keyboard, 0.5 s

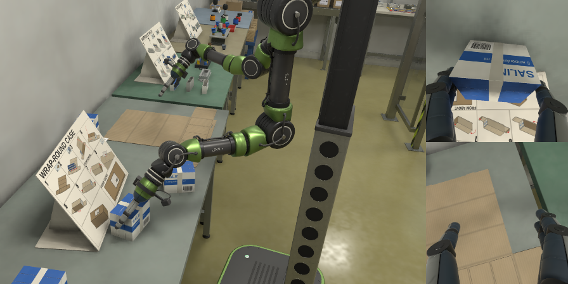R -174 759 1870, -44 88 16, 34 0 94, 126, tips 0 -75 146, 12 74 147, -12 74 147. L -206 832 1024, -44 88 17, -36 0 -93, 126, tips 0 75 146, 12 -74 147, -12 -74 147. Base. Camera 908, 3 49 87, 100 -6 0

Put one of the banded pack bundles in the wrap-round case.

L> x29 thumb 0 -18 2 index 0 11 4 middle 0 15 2
